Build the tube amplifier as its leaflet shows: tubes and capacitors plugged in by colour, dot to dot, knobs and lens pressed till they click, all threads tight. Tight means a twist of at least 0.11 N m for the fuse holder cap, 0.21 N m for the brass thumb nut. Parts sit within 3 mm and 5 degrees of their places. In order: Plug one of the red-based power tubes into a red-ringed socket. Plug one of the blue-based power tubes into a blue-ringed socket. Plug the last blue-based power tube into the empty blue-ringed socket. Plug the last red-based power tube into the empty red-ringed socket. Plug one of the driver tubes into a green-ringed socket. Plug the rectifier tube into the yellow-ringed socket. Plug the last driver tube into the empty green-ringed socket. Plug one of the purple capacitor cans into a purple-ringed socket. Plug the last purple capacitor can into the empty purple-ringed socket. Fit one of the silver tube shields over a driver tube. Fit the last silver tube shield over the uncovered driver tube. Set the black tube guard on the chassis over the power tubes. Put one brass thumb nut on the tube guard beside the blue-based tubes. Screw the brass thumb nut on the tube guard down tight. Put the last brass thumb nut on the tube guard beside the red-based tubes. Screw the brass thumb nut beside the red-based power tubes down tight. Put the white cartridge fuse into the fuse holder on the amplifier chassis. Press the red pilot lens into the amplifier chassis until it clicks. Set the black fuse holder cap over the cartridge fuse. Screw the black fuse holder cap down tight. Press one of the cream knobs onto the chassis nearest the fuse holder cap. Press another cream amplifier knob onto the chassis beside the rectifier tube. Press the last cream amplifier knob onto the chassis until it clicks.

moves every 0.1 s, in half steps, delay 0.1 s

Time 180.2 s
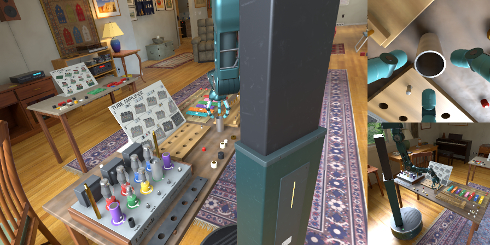C527 R532632522500600500479501402057t500463652i532519652m468518652e530562439

R500502500t500502500i498499500m502499500
R500514500t500504500i496498500m504498500
R500526500t500504500
R500528500t500504500i496498500m503498500
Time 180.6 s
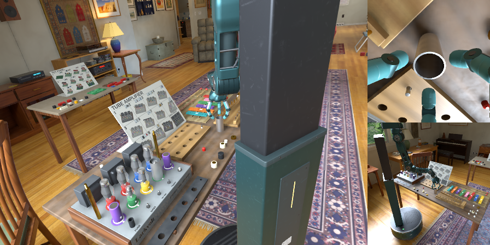C527 R531634522500600500479500402052t500465652i530517652m470517652e530562439

R501522498t500504500i496498500m503498500
R501514498t500504500i496498500m503498500
R502506501t500504500i496498500m503498500
Rt500504500i496498500m503498500
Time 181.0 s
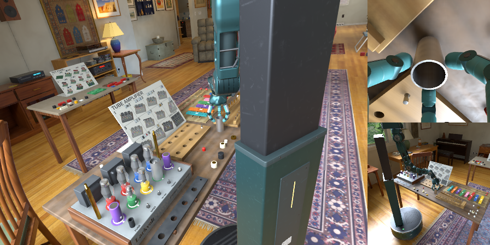C527 R532638521500600500479500402043t500470652i526515652m474515652e530562441

R500500500t500504500i496498500m503498500
Rt500504500i499500500m503498500
Rt500499500m503498500
Rt500502499i495497498m503499499
R498498499t500507497i489493495m508495496
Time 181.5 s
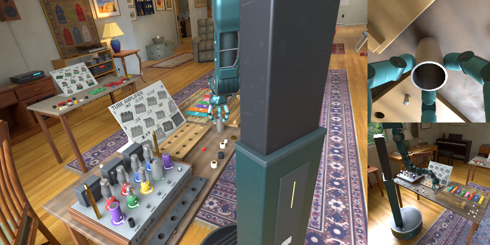C527 R532638522500600501479501402038t500473653i525514653m477513652e530562441

R497484498500498500500t500511496i486492494m510494495
R492466493500496500500i488493495
R477454477500494500500
R456448460500490500500t500509497
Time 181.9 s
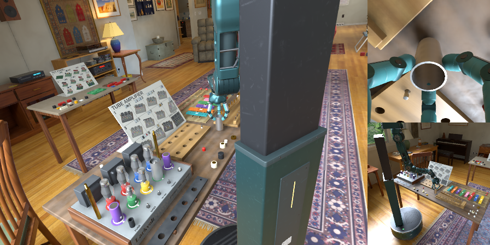C527 R531635521500600501480501402036t500474652i523513652m478513651e530562439

R437448441500486500500t500510497i488492495m510494496
R425450427499484502500t500511496i486491494m512493495
R420456420499482502500t500513495i484490493m513492494
R418462419497480501500i484490493m514492494
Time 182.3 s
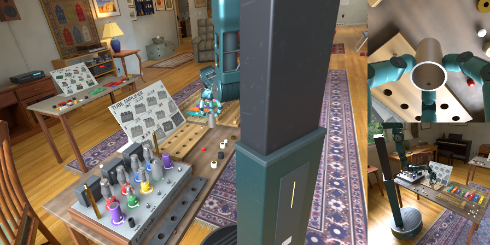C527 R518624509500600501490501401035t500474652i523513652m478513651e529564426

R420466415497476501500i484490493
R421466413499476502500i484490493
R422468412499474502500
R422468412497474501500
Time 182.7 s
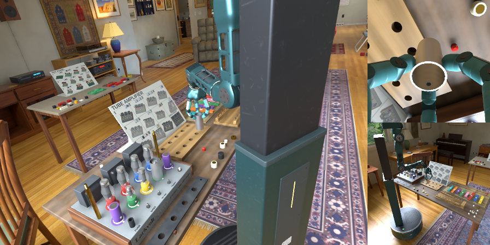C527 R501616491500600501506501400035t500474652i523513652m478513651e534564415

R423468410497472501500
R427468408497472501500
R428470406499472502500
R429470404499470502500
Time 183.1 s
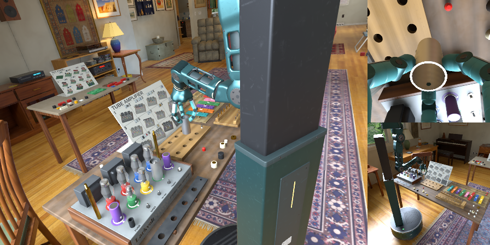C527 R485608471500600501526501403035t500474652i523513652m478513651e540563413

R432468403497470501500
R432466403497470501500
R433468402497472501500i484489493
R434468400497472501500i484489493
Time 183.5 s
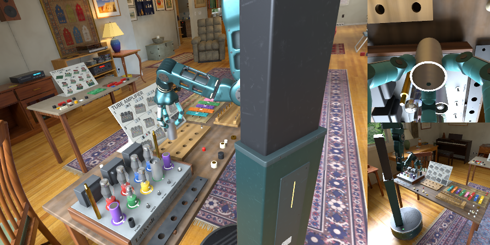C527 R471601451500600502547502412035t500474652i523513652m478513651e540563418

R438468398497472501500i484489493
R439468396497472501500i484489493
R441468395498472499500i484489492
R441470395498474499500i484489492
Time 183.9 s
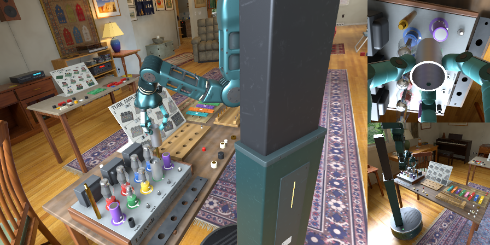C527 R458594429499600501564501423035t500474652i523513652m478513651e529564421

R444476392497476501500i484489492
R446484391497478501500i485489492
R449500390498480499500i485489492m513491494
R453516395498482499500i485489492m513491494
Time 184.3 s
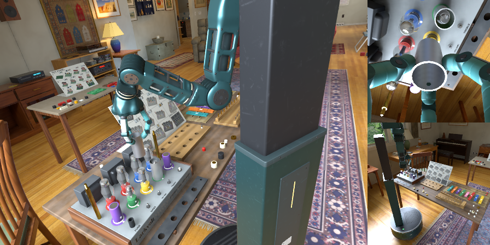C527 R446589406499600501577501436035t500474652i523513652m478513651e515562415

R466538417497484501500i485489493m513491494
R477556442497488501500i485489493m513491494
R488554469499492502500i485489493m513491494
R494542490499496502500i485489492m513491494
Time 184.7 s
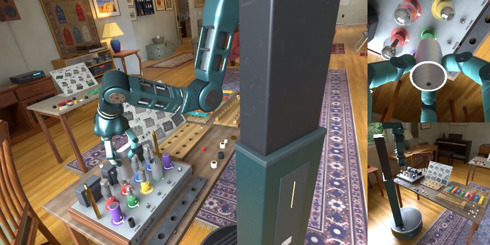C527 R438597387500600501584500445035t500474652i523513652m478513651e508560408

R498524499499498502500i485489492m513491494
Rt500509496i490491495m508494496
R500500500i490491495m508494496
Ri490491495m508494496
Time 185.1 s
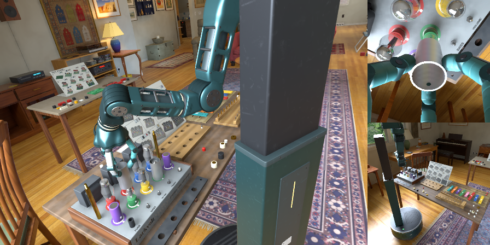C527 R437603386500600500585501447035t500474652i523513652m478513651e508560408

R502502501i490491495m509494497
R502506501i490491495m509494497
R504512500i490491495m509494497
R503524499502504501500t500509497i490491495m509493496
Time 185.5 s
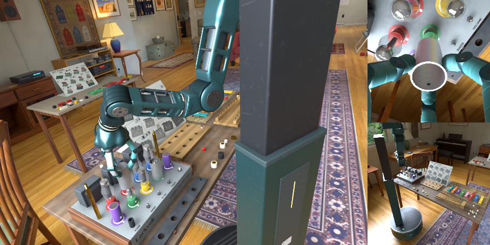C527 R437603386499600500585501447036t500474652i523513652m478513652e509560408

R503538499502508501500i490491495m509493496
R500548500500510500500i490491495m509493496
R500554500500512500500i490491495m509493496
R500552500500514500500t500510497i489490495m510493496
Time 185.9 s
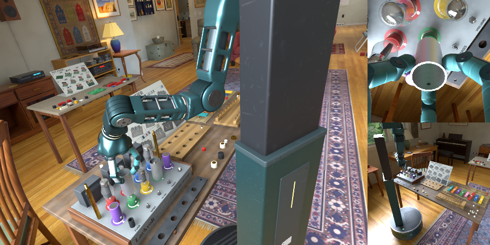C527 R438611386499600501582501443036t500474652i523513652m478513652e510560408

R500548500500514500500t500512496i488489494m511492495
R500536500t500513495i486488493m513491494
R500524500499500502500t500509496i490491495m508493496
R500512500499486502500i490491495m508494496
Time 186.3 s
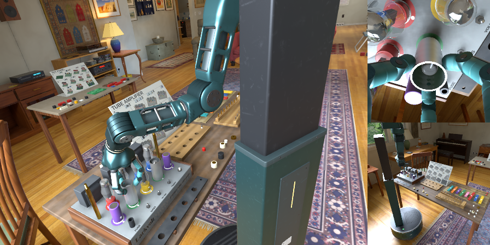C527 R438621386500600501577501436035t500474652i523513652m478513652e508560408

R502506501500470500500i490491495m508494496
R502504501500464500500i490491495m508493496
R502504501500468500500i490491495m508493496
R500504500500494500500t500511496i489489494m510492495
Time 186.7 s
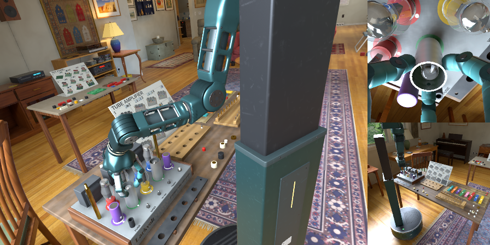C527 R438623386499600501587501451036t500474652i523513652m478513651e511561409

R500506500500520500500t500512496i487488494m512491495
R500506500500520500500t500514495i486488493m513490494
Rt500512496i488489494m511492495
Rt500510496i489490495m508493496
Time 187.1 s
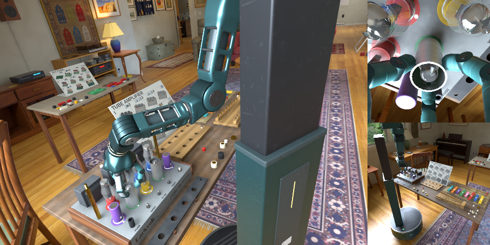C527 R438624386499600501585501448035t500474652i523513652m478513651e510561409

Rt500511496i488489494m510492496
Rt500509497i490491496m509494497
Rt500503499i497497499m503498499
R498498499t500499500i501500500m499500500
Rt500499500
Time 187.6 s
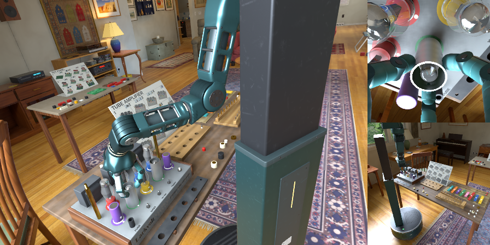C527 R438624386499600501585501447036t500473652i523514653m478513652e510561409

R500496500t500498500i501501500m499501500
Rt500498500i502501500m498501500
R500494500t500496500i503502500m497502500
R502478501t500497500
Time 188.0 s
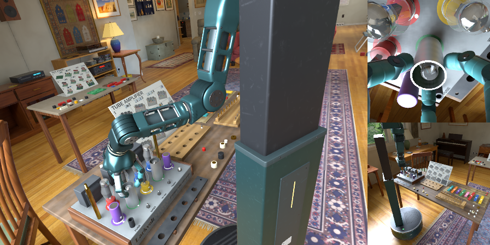C527 R438623386499600501585501447041t500471652i525515653m476514652e510561409

R508464502498500499500
R536464503i501501500
R570474504m499501500
R599494506t500499500m498501500
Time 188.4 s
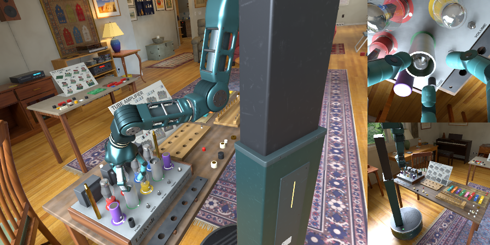C527 R443616386499600500585501447046t500468652i528516653m473515652e513562410

R617518507
R620536509500498500500
R616548509
R603566508
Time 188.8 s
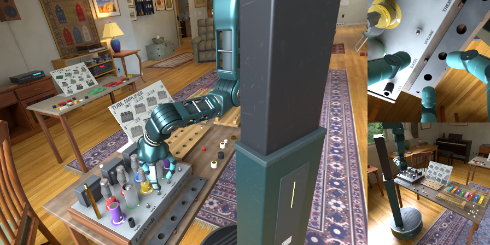C527 R468621388499600500585501448048t500467652i528516653m472516652e530564421

R586582507499498497500
R561590504
R537586501
R518568501
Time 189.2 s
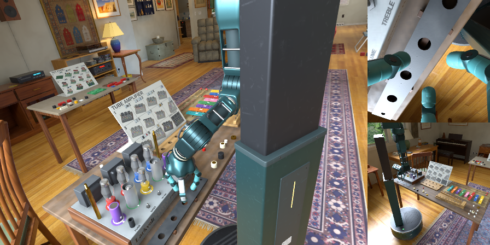C527 R484638389499600500586501449049t500467652i528516653m472516652e538563430

R507546500
R503524499
hold
hold
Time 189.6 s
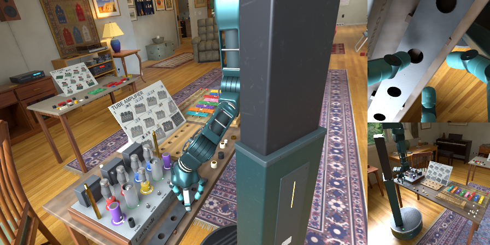C527 R486647389500600500586500449049t500467652i528516653m472516652e537563429

hold
R500502500t500505500i495497500m504498501
R500504500m508495501
R498504499t500505500m504498500
R500504500t500505500i495497500m505497500
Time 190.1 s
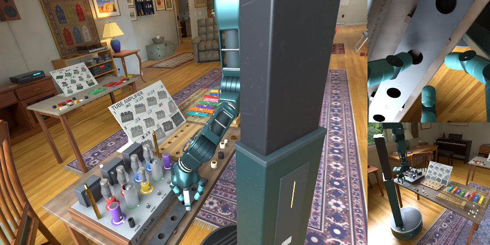C527 R486647389500600500586500449042t500471652i525514653m474515653e536563429

R500508500t500505500
R500510500t500506498i491495496m510494496
R500512500t500501500i499499500m502499500
R500514500
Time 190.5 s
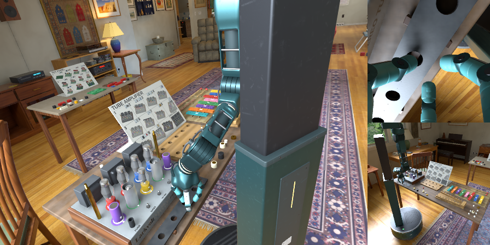C527 R486649389500600500586500449029t500477652i520511652m480512652e536563428

R500514500t500499501
R498510499
R500506500
hold
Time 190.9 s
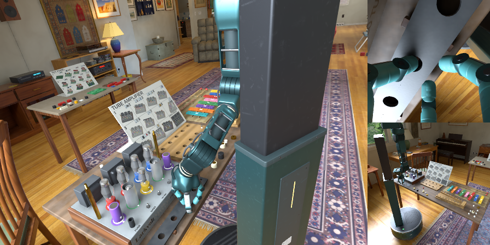C527 R486652389500600500586500449029t500477652i520511653m481511653e535564427

hold
Rt500499501
hold
Rt500513501
Rt500512502
Rt500512501
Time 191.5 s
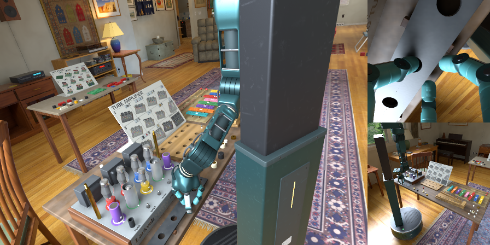C527 R486652389500600500586500449028t500479653i520511653m480511653e535564427

Rt500518495
Rt500524489i499500499
Rt500529483i498499499m502500499
Rt500531478i496499498m503499498
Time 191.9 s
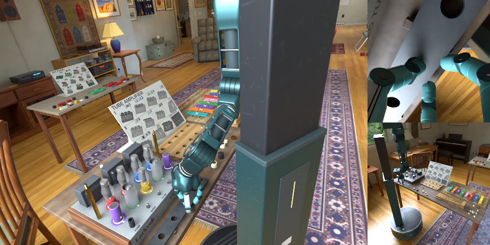C527 R485652389499600500586501449024t500488655i522513653m479512653e535564427

Ri495499498m504499498
Rt500531477i494498498m505498498
hold
hold
R501484498499500502500
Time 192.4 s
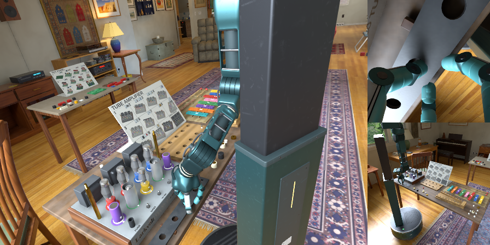C527 R486652389500600500586500449024t500490653i522513653m478513653e535564427

R500464500499500506500
R496442502
R492424505500500504500
R483414509
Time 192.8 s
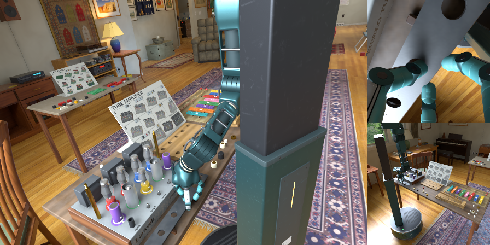C527 R485645389497600499586502449025t500490653i522513653m478513653e537563431

R474412517
R463416522
R457420525
R448426529
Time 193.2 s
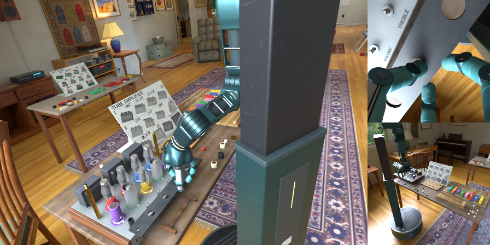C527 R480626392496600499586503449025t500490653i522513653m478513653e541562433

R443430533
R439436536
R436438536
R435442538
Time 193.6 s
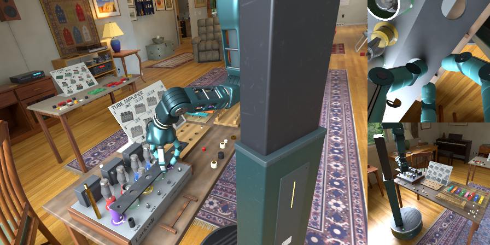C527 R468611399496600499586503449025t500490653i522513653m478513653e540563427

R434446540
R431448541
R431454541
R434472540
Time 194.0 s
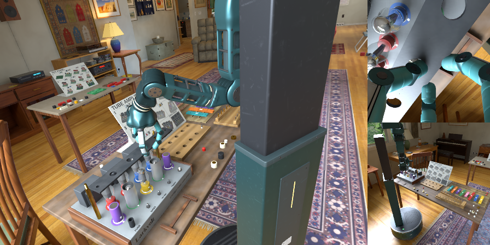C527 R454599408496600499586503449025t500490653i522513653m478513653e530564420

R442494535
R464514521
R489526507
R500520500
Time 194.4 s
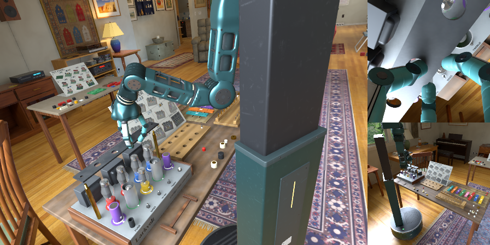C527 R442597415497600499586503449025t500490653i522513653m478513653e520563419

hold
hold
hold
R500500500
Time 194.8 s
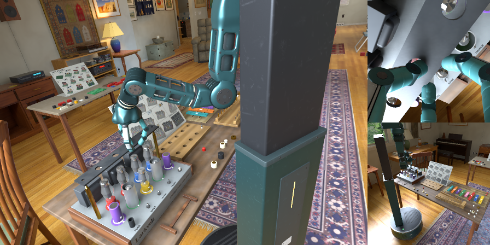C527 R442600415496600499586503449025t500490653i522513653m478513653e521563419

R500504500498500499500
R502508501
R502510501498500499500
R502510501
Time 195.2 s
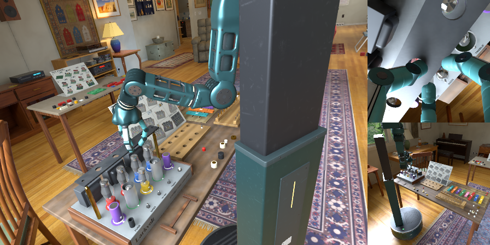C527 R442601415497600499586502449025t500490653i522513653m478513653e521563419

R500510500
R500510500
R500510500
R500510500
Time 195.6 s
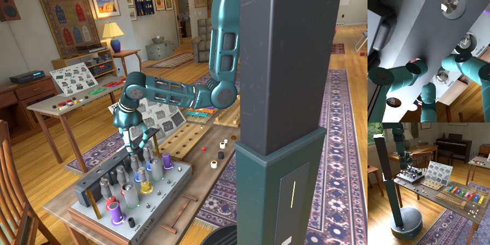C527 R442604415497600499586502449025t500490653i522513653m478513653e521563419

R500510500
R503510499
R503510499
R500508500
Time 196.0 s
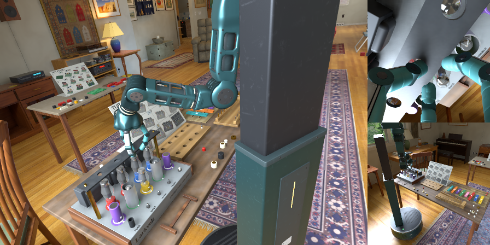C527 R442606415497600499586502449025t500490653i522513653m478513653e522563419

R500506500
hold
hold
Rt500505498i495497499m504498499
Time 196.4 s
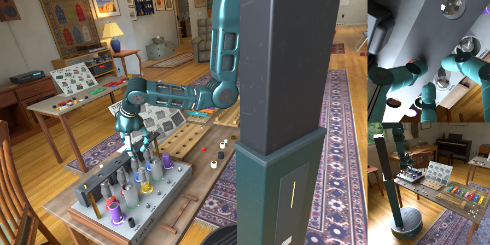C527 R442608415497600499586502449025t500490653i522513653m478513653e522564419

R503500499t500502499i498499500m502499500
R504500498t500501500i501500500m499500500
R504498498t500501499i502501500m498501500
R503492499t500501499i503502500m497502500
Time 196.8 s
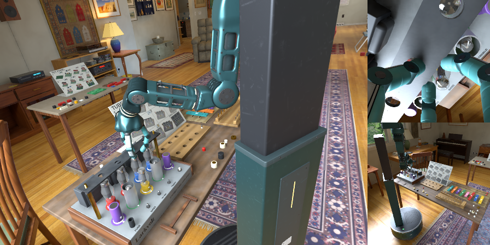C527 R442608415497600498586502449026t500487655i522512653m478513653e523564419

R500484500t500500499i503502500m497502500
R500472500t500498498i504503500m496502500
R500466500t500486498i508505500m492505500
R502462501502502497500t500483499i508505500
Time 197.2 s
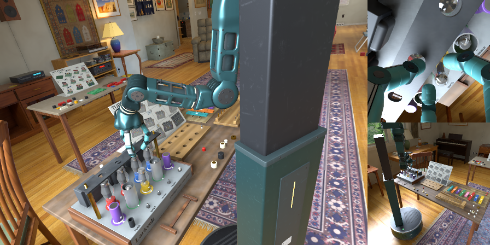C527 R442604415497600498586502449031t500486654i525514653m475515653e522563419

R503458507503506495500i505503500m495503500
R508448526503510495500i501500500m500500499
R516444551502516497500i497498500m502499500
R529462580498522499500i496498500m504498500
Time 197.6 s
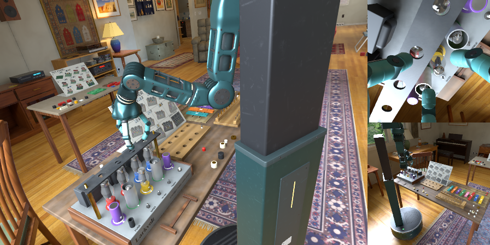C527 R443595417499600500584501445053t500470653i532518653m468518653e519563418

R543486603498528499500i496498500m504498500
R553510611501532498500i497498500
R556526608503536499500
R561540601503540499500
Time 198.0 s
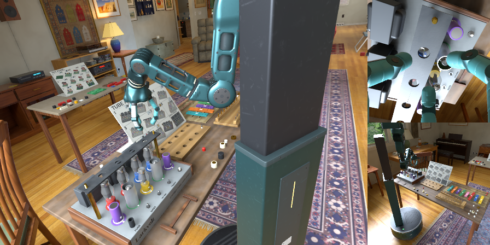C527 R452591437500600499571500430047t500469653i528516653m472516653e523564421

R565546595502542501500
R569550590502546501500
R574552586503548499500
R579554582501550498500
